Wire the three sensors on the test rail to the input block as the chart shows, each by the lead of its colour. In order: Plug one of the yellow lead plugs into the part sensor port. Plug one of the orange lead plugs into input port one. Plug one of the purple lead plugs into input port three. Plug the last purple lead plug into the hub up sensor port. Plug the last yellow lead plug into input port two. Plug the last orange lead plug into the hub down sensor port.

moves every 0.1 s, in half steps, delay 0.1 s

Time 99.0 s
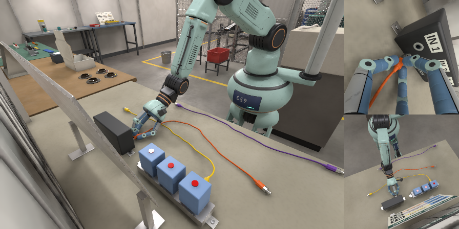C533 R465606375438556444421458545011t500485646i509505643m487509646e540493427

R500482500i502501501m501496499
R500480500m501497499
R500480500
R500482500m502497499
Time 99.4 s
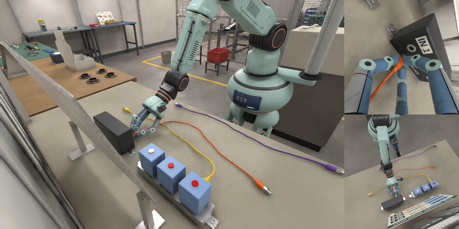C533 R465601375438556444421458545013t500485646i510506644m486509646e542490428

R500486500
R500492500
hold
hold
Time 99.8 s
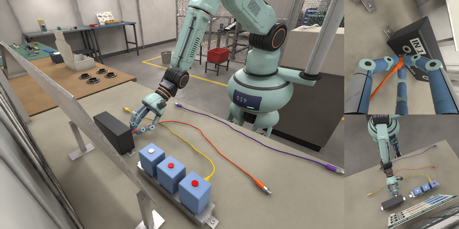C533 R465600375438556444421458545013t500485646i511506644m486509646e542489429

R506496504
R514492509499496498500
R521486515499494498500
R525484516500492500500
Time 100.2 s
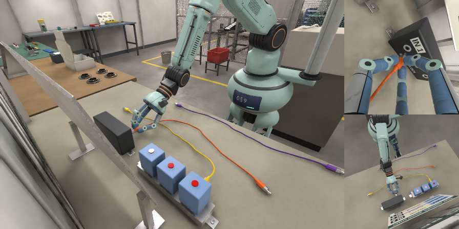C533 R469597377440556442420459543013t500485646i511506644m486509646e543486430

R521486511502492499500
R513492506502492499500
R502500499
R495506491
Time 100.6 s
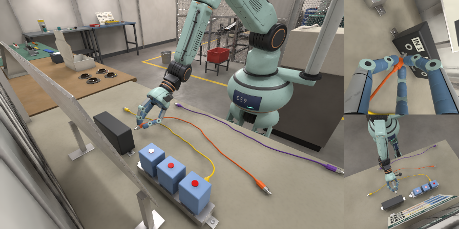C533 R471596378443557440418459539013t500485646i511506644m486509646e544484432

R491508488
R493506492
Rm503498498
hold
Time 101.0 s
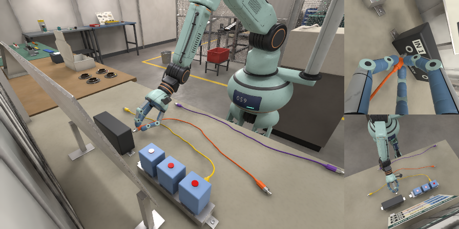C533 R470597376443557440418459539013t500485646i511506644m487509646e544485431

R500500500
hold
hold
R497500497
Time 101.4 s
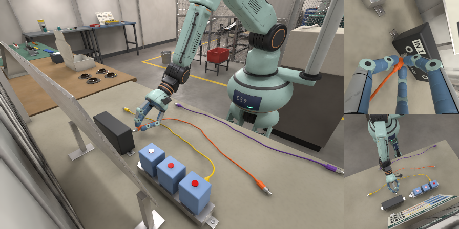C533 R469597376443557440418459539013t500485646i511506644m487510646e544485431

R495500493
R492502490498500501500
R489502489
R489500489
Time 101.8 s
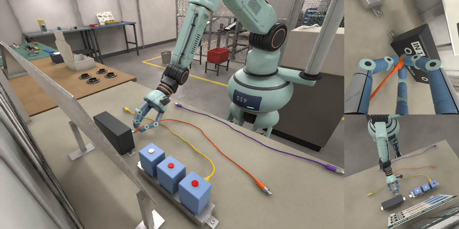C533 R467597374443556440418459540013t500485646i511506644m487510646e543487430

R492500490
R495500493
R496500495m501497499
hold
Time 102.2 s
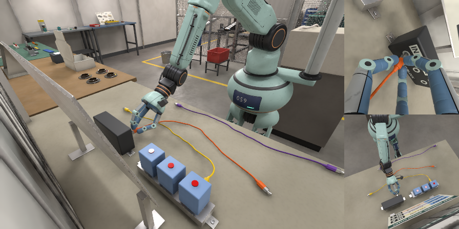C533 R466597373443556440418459540013t500485646i511506644m487509646e543488430

hold
hold
hold
hold
R500500500494500507500m503497499
